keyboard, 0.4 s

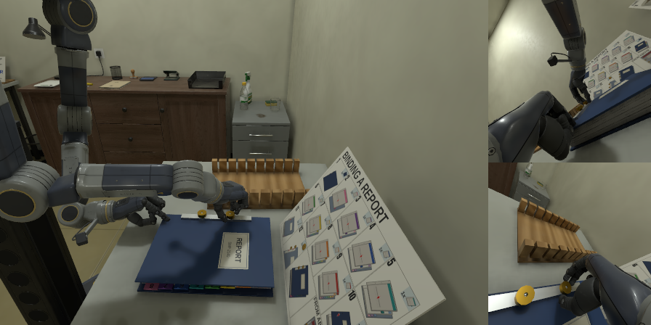R -33 500 626, 11 98 13, 63 -17 76, 25, tips 15 23 125, 24 64 125, 6 63 126, -10 40 66, -21 39 60. L -217 519 623, 81 57 12, -57 82 -10, 0, tips 21 -44 80, 17 -48 124, 6 -43 74, -10 -40 66, -22 -39 60. Base. Camera 561, 0 48 88, 100 -1 0

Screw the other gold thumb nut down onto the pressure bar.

R> x22 thumb 2 30 -11 index -2 -11 -5 middle -1 -14 -7 ring 0 0 -3 little 0 0 -3 L> index 0 -1 0
